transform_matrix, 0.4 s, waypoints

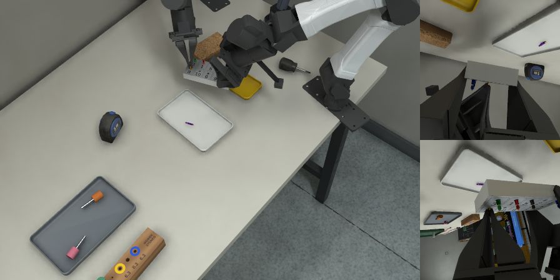R 343 22 121, 32 59 -74, -86 51 3, 4. L 290 104 103, 38 -65 -66, 87 50 0, 60. Camera 814 806 1120, -30 -47 -83, -79 61 -5
right matrix: -0.390 -0.862 0.323 0.343 -0.627 0.506 0.593 0.022 -0.674 0.029 -0.738 0.121; gripper: 0.004
left matrix: -0.331 0.865 0.376 0.290 0.572 0.501 -0.649 0.104 -0.750 0.001 -0.661 0.103; gripper: 0.060

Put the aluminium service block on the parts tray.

right gripper: 0.019
left gripper: 0.049
